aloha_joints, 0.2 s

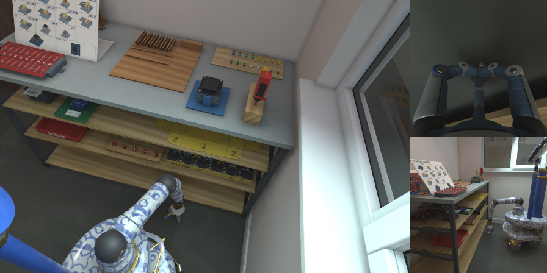R joints 18 93 -2 77 9 10 -53, 463 -140 26, 0 0 -100, 89 45 0, 1, tips 0 -10 132, 6 4 132, -6 5 133. Torso joints 85. Base. Camera -126 -290 1628, 63 6 -78, 22 -97 10
[0.311, 1.626, -0.027, 1.343, 0.152, 0.169, -0.929, 0.00, 0.000, -0.010, 0.132, 0.006, 0.004, 0.132, -0.006, 0.005, 0.133, 0.085, 0.000, 0.000, 0.000]

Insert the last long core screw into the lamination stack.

[0.311, 1.623, -0.027, 1.346, 0.152, 0.170, -0.929, 0.00, 0.000, -0.006, 0.130, 0.002, 0.001, 0.129, -0.002, 0.001, 0.129, 0.085, 0.000, 0.000, 0.000]
